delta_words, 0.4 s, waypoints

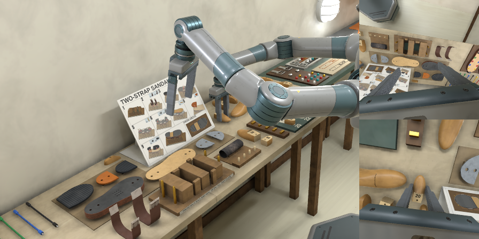R 127 993 1930, 0 100 0, -69 0 -73, 41. L -50 636 1361, -18 98 9, -44 0 -90, 128. Base. Camera 1001, -4 46 89, 100 8 0

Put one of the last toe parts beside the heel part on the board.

R right 3 up 72 near 1 cw 3 close 10 L right 0
